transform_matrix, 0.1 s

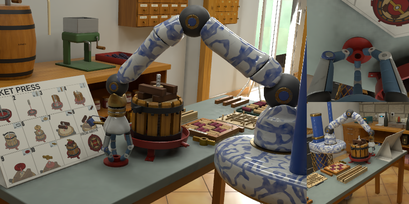R 538 201 22, 0 0 -100, -6 -100 0, 26, tips 0 -22 145, 18 11 146, -18 10 146. Base. Camera -353 1210 572, 57 -78 -25, -80 -60 4
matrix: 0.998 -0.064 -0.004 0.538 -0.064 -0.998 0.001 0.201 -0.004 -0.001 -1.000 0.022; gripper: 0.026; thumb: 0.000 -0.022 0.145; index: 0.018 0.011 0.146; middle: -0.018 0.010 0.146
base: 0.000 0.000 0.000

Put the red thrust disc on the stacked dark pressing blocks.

matrix: 0.998 -0.064 -0.003 0.537 -0.064 -0.998 0.001 0.200 -0.004 -0.001 -1.000 0.045; gripper: 0.011; thumb: 0.000 0.001 0.134; index: -0.011 -0.007 0.126; middle: 0.013 -0.004 0.126
